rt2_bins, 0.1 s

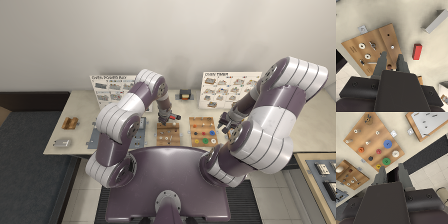R 309 -330 208, 1 0 -100, -47 -88 -1, 32. L 400 14 90, 1 0 -100, 87 -50 1, 27. Base. Camera 32 -2 902, 48 0 -87, -1 -100 0

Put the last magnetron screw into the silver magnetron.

0 128 128 128 128 128 128 169 128 128 122 128 128 128 182 128 128 128
